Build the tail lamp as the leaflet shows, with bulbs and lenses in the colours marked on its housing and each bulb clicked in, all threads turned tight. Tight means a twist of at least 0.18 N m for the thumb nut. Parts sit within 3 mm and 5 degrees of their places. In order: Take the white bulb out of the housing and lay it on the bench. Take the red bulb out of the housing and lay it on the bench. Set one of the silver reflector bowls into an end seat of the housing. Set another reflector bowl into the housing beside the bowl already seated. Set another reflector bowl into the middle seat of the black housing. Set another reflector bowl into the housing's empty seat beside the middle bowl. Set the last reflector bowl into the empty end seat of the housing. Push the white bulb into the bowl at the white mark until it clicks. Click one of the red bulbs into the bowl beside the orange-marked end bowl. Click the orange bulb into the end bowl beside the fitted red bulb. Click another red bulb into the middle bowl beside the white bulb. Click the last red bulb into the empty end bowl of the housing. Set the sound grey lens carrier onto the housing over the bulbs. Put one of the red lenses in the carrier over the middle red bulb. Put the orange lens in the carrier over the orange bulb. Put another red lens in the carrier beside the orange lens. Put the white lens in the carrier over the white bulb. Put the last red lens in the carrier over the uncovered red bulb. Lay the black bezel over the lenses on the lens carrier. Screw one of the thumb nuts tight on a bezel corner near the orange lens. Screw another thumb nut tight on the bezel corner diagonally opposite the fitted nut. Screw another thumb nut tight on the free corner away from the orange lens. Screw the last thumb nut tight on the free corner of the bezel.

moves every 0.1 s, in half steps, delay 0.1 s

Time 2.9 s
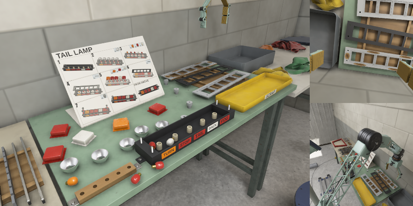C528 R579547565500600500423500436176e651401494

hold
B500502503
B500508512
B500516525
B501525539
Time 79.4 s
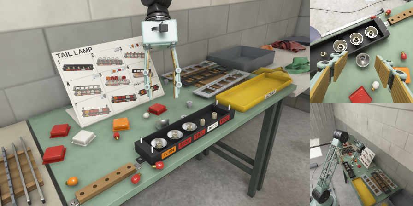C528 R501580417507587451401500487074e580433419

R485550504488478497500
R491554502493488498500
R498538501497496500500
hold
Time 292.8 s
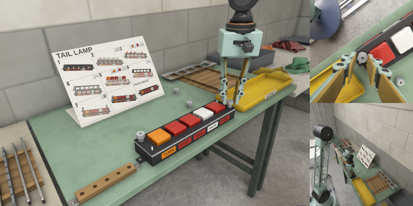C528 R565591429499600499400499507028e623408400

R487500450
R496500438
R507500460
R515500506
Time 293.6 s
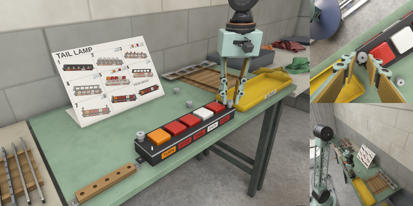C528 R565591429499600499400499507028e623408400

R484500449
R496500438
R508500461
R516498508
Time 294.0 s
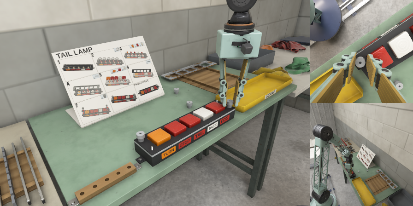C528 R564591420500600501400500507028e623407395

R514498552
R507500562
R495500539
R487500512
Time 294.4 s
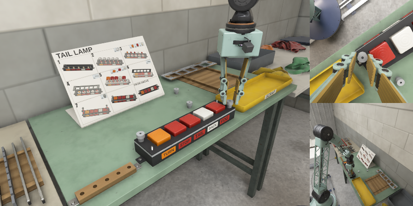C528 R565591429499600499400499507028e623408400

hold
hold
R496500501
hold
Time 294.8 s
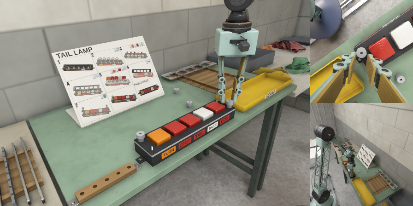C528 R564591429500600500400500507029e622408400

R494500482
R490500447
R495500436
R508500461
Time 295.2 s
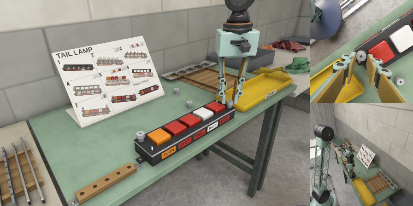C528 R564591423501600501400501507029e623407396

R516498508
R514498552
R507500562
R495500539
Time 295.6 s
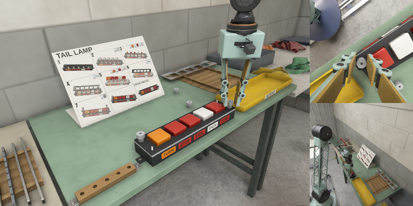C528 R565591426499600500400499507029e624407399

R487500492
R486500448
R496500438
R508500461
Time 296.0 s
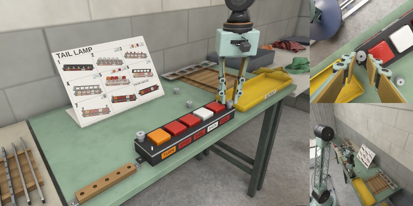C528 R564591423500600500400500507029e623407396

R516500508
R514500552
R507500562
R495500539
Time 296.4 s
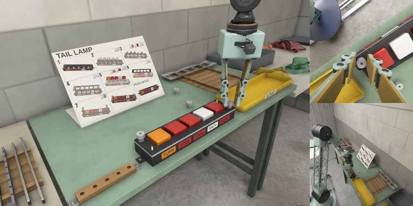C528 R565591426499600500400499507029e624407399

R486500495
R487500450503500498500
R495500436
R507500457
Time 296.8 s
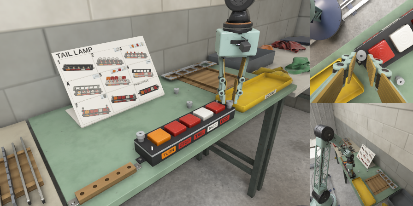C528 R564590423501600501400501507029e623407396

R515502504
R514500552
R509500556
R499500516
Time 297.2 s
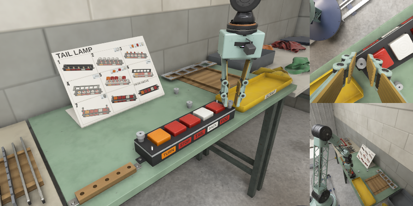C528 R565591427499600499400499506029e624407398

R495500484
hold
R499500496
hold
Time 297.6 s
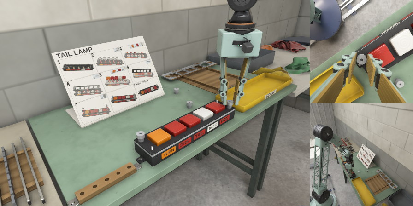C528 R565591425500600500400500507028e623407397

hold
R500500500500500500491
hold
hold
hold
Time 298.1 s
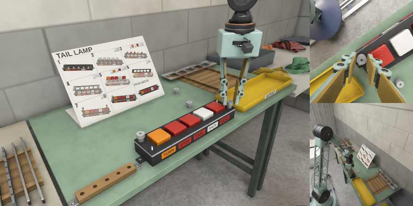C528 R564591425500600500400500507025e623407397

hold
hold
R501500502500518500494
R501500502500550500500
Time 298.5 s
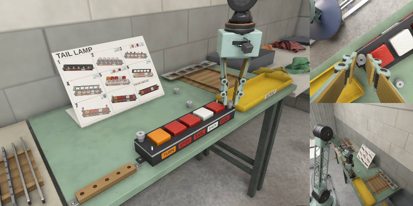C528 R564591425500600500401500511024e623407397

R500500500500576500500
R502500499500584500500
R502500499500578500500
R500500500500554500500
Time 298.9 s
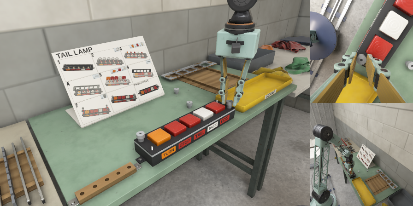C528 R564591425500600501420499561025e623407397

R500500500500530500500
hold
hold
hold
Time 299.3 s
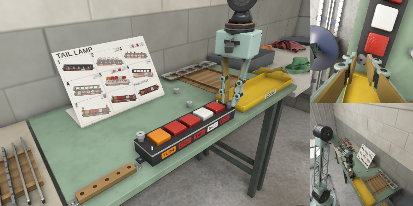C528 R564591425500600500428500570024e623407397

R501500502500504500510
R501500502500504500509
hold
hold
hold
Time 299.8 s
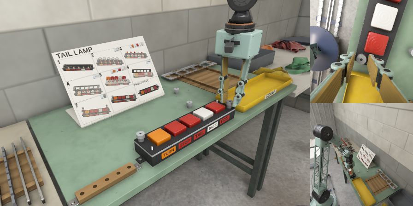C528 R565591425500600500429500571034e623407397

R499500498500500500500
R499486498
R497460502500498500500
R481444514500490500504
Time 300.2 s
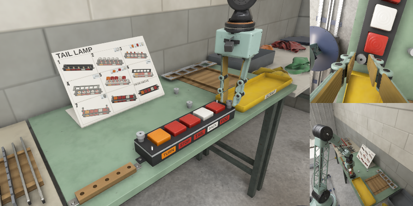C528 R564585425500600501429499570034e626406396

R456448531500480500500
R431468548499470498507
R419486556499464498500
R413502561500462500504
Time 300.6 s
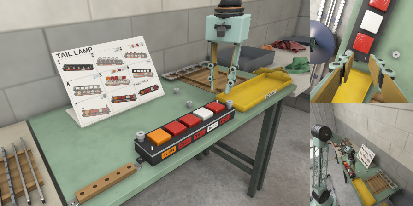C528 R552579433500600500417501556041e623407398

R411510562501460502500
R416528558501462502503
R423552554501466502500
R441568542502474503500
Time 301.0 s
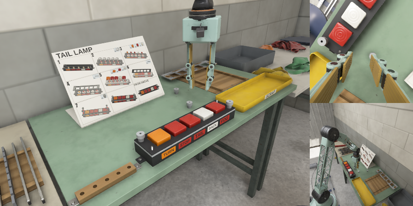C528 R533586446502600499404502529048e607415408

R467570525504484505500
R486552511
R495528504
R500506500502500503500
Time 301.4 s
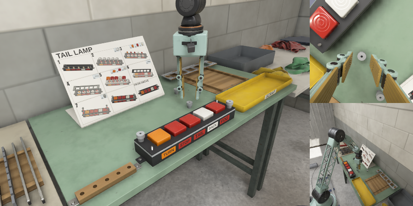C528 R530595448501600500403501525048e598421413

hold
hold
R500516500500500500494
R500532500
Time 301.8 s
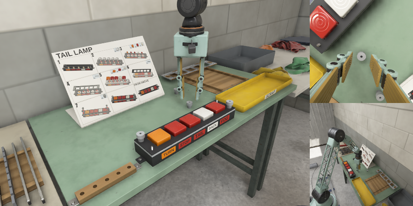C528 R530596448500600500403500525048e598421413

R500538500
R502528499
R500516500
hold
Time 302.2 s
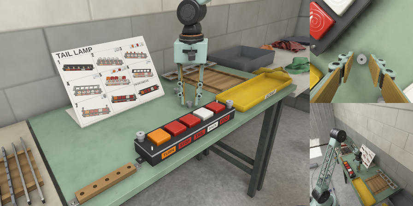C528 R530602448500600500403500525042e594424415

hold
R500498500501500502478
hold
R500500500500500500500
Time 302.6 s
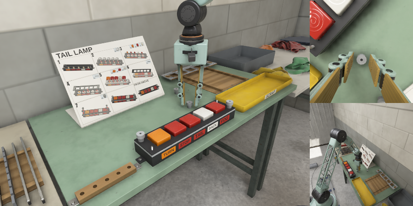C528 R531602448500600500403500525034e594423415

hold
R500500500
hold
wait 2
R502474499
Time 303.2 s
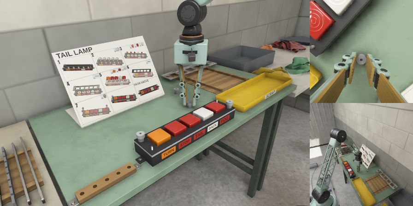C528 R531602448500600500403500525025e594423415

R503446498500498500500
R515422494500492500500
R524422492500484500500
R539436485499474498500
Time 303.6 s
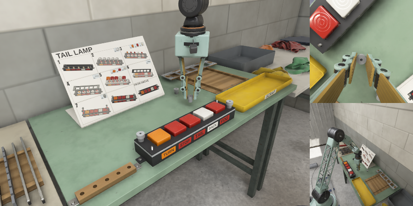C528 R533589447499600501402499519025e604417410

R550454480499468498500
R557478477499464498500
R562490476499464498500
R560500477499464496500
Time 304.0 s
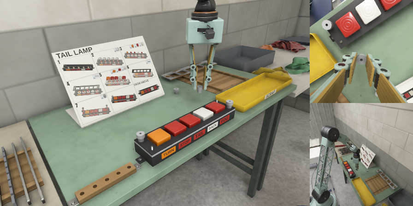C528 R543582443498600501400498497025e616411404

R557502477499464496500
R546514481500470497500
R533524487499478498500
R517522492
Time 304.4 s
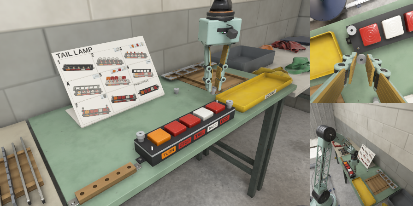C528 R554584439499600501403499474025e621409403

hold
R500500500
hold
hold
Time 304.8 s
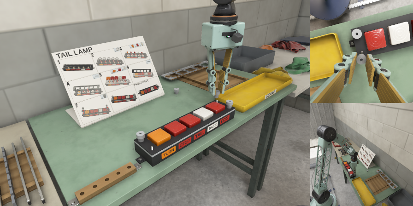C528 R555586438500600500404500472025e620409403

hold
R503504490
R506506481
R504506482
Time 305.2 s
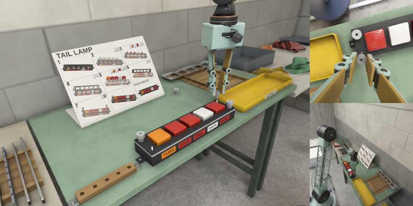C528 R556587437500600500404500472025e620409402

R502504493
R500506500
R500508503
R498508501
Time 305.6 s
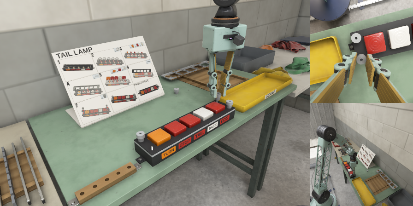C528 R556588436500600500404500472025e619409403

R500510500
R500510500
R500508500
R500504500
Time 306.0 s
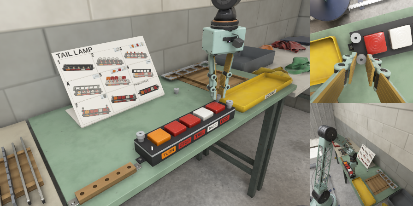C528 R556590436500600500404500472025e618410403

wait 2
R500504500500500500510
R500504500500500500503
R504504489
R509506473
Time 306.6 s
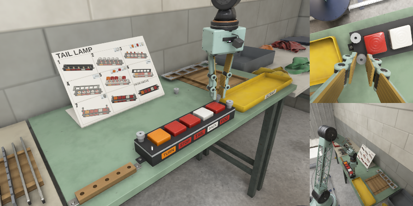C528 R556590436500600500404500472028e618410403

R513504470
R514500485
R506500515
R494500552
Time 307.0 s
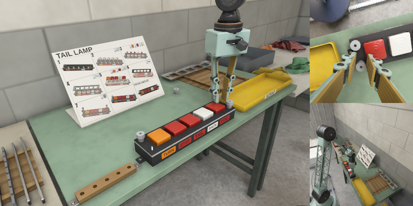C528 R558591431499600500404499472029e619409402

R484500562
R479500536500500497500
R489500488
R504500449
